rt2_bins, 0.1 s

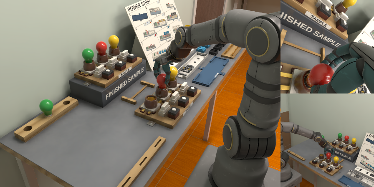R 401 -194 100, 0 0 -100, 87 -49 0, 38, tips 13 12 104, 20 62 105, 5 62 105. Base. Camera 26 560 578, 44 -71 -54, -85 -53 0

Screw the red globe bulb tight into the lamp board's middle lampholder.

0 128 128 128 128 128 101 182 128 128 128 128 128 128 128 128 128 128 128 128
